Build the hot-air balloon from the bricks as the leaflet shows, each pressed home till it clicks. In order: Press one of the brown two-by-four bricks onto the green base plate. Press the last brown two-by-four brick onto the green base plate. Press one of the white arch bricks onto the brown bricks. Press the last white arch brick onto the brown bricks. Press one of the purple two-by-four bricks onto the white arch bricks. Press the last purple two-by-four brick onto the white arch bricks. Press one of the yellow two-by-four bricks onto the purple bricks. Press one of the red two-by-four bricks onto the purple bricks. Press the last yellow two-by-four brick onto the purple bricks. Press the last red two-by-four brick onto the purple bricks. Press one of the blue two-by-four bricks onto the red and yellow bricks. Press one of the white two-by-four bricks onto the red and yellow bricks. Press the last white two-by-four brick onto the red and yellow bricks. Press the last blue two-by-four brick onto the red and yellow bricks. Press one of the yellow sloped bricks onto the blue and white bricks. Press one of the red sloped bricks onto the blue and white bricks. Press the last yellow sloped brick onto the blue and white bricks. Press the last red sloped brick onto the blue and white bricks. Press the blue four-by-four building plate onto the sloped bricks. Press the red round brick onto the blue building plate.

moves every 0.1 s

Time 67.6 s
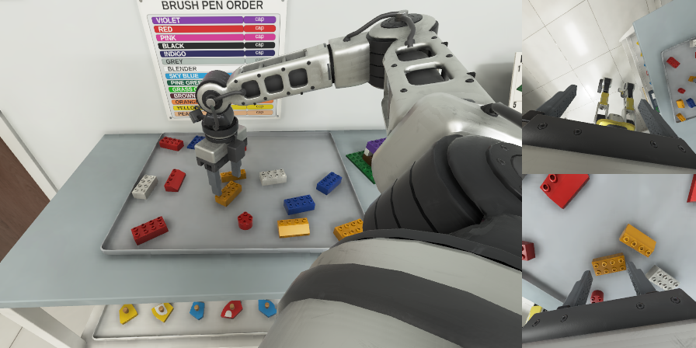C540 R480600359500600500552500585062e548526348 L409517249500600500560500580110e417474178 E447541

R501506500
R501512500
R500512500
R500509500
R500505500
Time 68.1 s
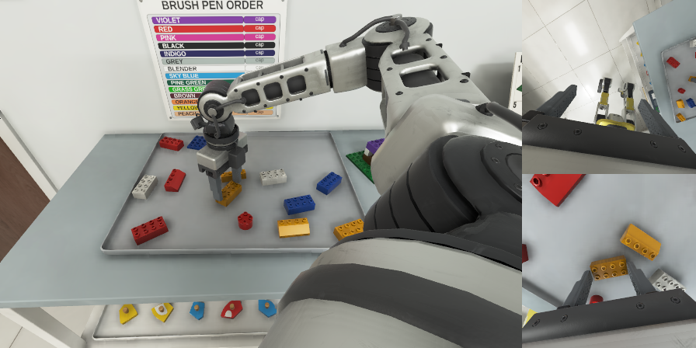C540 R480605359500600500552500585062e547527348 L409517249500600500560500580110e417474178 E447541

hold
hold
R500500500500500500482
hold
hold
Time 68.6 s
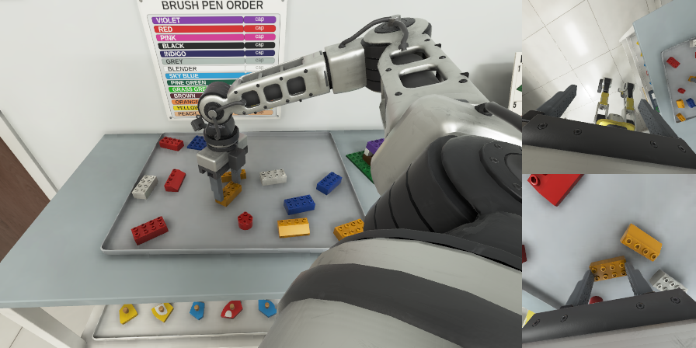C540 R480605359500600500552500585056e547527348 L409517249500600500560500580110e417474178 E447541

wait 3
R500498500
R500489500
R504478502500499500500
R519473507500496500500
R536474513500492500500
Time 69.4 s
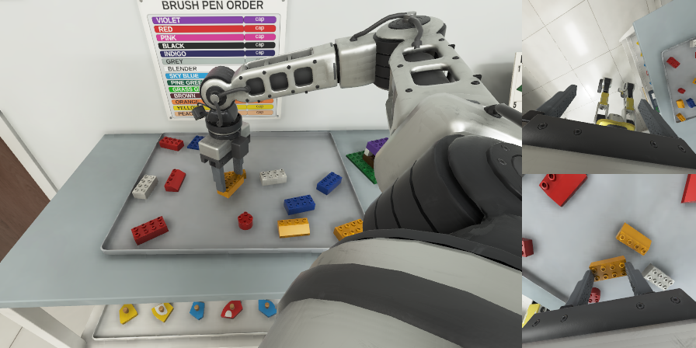C540 R483597360500600500550500587056e553526347 L409517249500600500560500580110e417474178 E447541

R550482518500488500500
R557491520500485500500
R560493521500483499500
R560490521500482499500
R560488522500481499500e530520475
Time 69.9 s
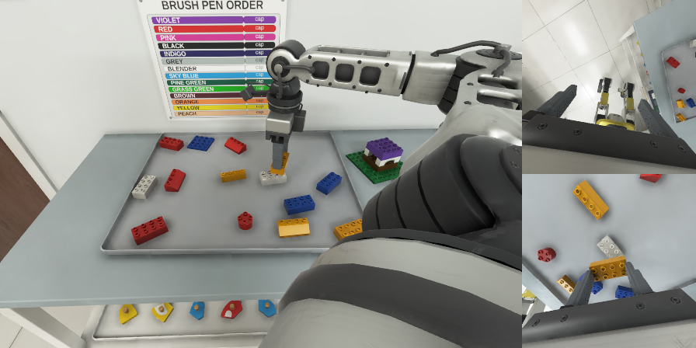C540 R514590371499600500523500597056e576534334 L409517249500600500560500580110e417474178 E447541

R559488522500480499500
R559489521500480499500
R560491521500481499500
R560495522500482500500e511509486
R560499523501483499500e508507489
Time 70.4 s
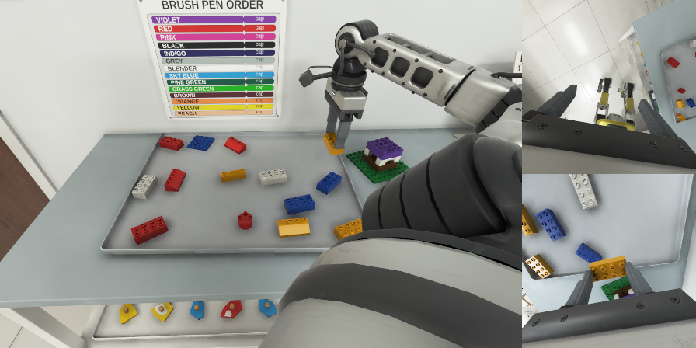C540 R547584383499600499487501599056e586542324 L409516249500600500560500580110e417474178 E447541

R558501522501485499500e504503495
R554501520500487499500
R540504515501491499500
R526508511501495499500
R513506506
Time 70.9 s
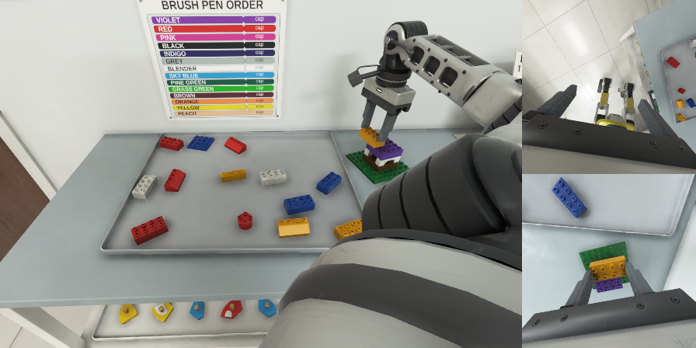C540 R572586391500600500468500595056e588542322 L409517249500600500560500580110e417474178 E447541

hold
hold
hold
R499502500500500500508
R498504500
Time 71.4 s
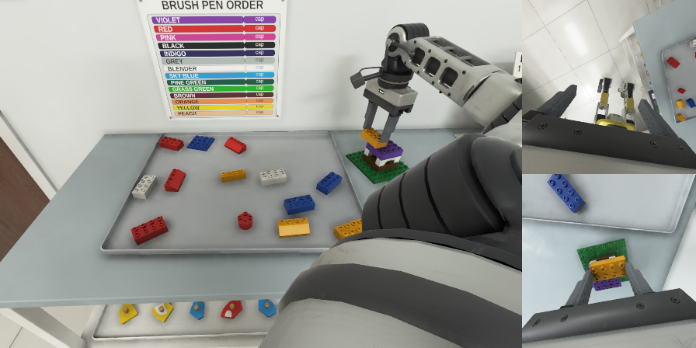C540 R572587392500600500467500594056e588542322 L409517249500600500560500580110e417474178 E447541

R499503500
R500501500500500500508
hold
hold
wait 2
R500505500
